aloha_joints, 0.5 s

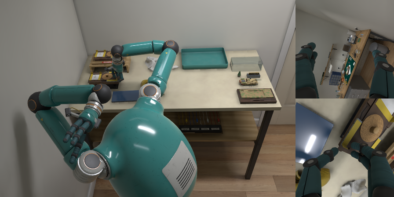R joints 127 111 -95 120 -88 79 -120, 458 -424 92, 24 -11 -97, 88 -41 26, 28, tips 0 -23 146, 12 22 146, -12 22 147. L joints 145 22 -21 133 -129 -93 -60, 27 301 474, -24 96 -13, 32 -5 -95, 126, tips 0 75 145, 12 -74 147, -12 -74 147. Torso joints 374. Camera -477 577 1131, 43 -60 -68, -85 -53 -7
[2.535, 0.386, -0.359, 2.324, -2.246, -1.615, -1.047, 1.00, 0.000, 0.075, 0.145, 0.012, -0.074, 0.147, -0.012, -0.074, 0.147, 2.222, 1.942, -1.651, 2.092, -1.532, 1.387, -2.086, 0.22, 0.000, -0.023, 0.146, 0.012, 0.022, 0.146, -0.012, 0.022, 0.147, 0.374]

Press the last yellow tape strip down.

[2.542, 0.384, -0.360, 2.319, -2.247, -1.614, -1.048, 1.00, 0.000, 0.075, 0.145, 0.012, -0.074, 0.147, -0.012, -0.074, 0.147, 2.318, 1.499, -1.778, 1.780, -1.433, 1.810, -2.198, 0.27, 0.000, -0.026, 0.146, 0.012, 0.024, 0.146, -0.012, 0.024, 0.147, 0.374]
